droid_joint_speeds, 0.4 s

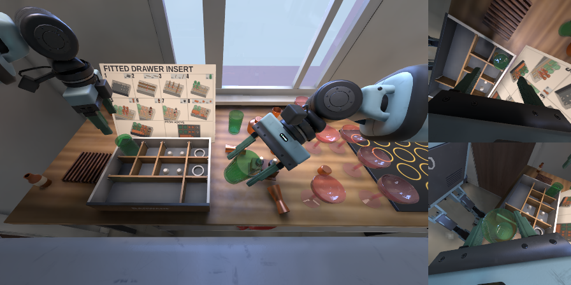R joints -50 128 75 125 142 -47 -86, 347 -64 204, -33 74 -59, 77 57 28, 61. L joints 150 51 -120 101 107 -85 -29, 508 311 203, 0 5 -100, 96 28 1, 82. Torso joints 397. Base. Head 0 52. Camera 193 0 494, 62 0 -79, 0 -100 0

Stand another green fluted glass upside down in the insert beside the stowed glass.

[-0.14, 0.15, 0.41, -0.25, 0.28, -0.15, -0.59, 0.54, 0.01, 0.00, -0.01, -0.01, 0.02, 0.00, 2.05, 0.26, -0.001, 0.000, 0.000, 0.000, 0.00, 0.00]
